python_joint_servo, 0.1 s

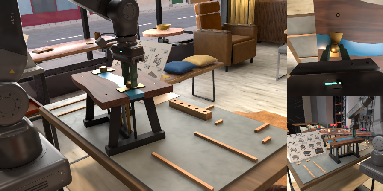R joints 4 18 102 0 60 -4, 427 -90 246, 0 0 -100, -1 100 0, 30. Torso joints 492. Base. Camera -71 -845 532, 55 76 -35, 79 -61 -8
arm.servo_j([0.067, 0.319, 1.784, 0.002, 1.039, -0.074])
arm.gripper.move(0.030)
torso.move(0.492)
base.move(0.000, 0.000, 0.000)

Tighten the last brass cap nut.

arm.servo_j([0.067, 0.319, 1.785, 0.003, 1.038, 0.397])
arm.gripper.move(0.000)
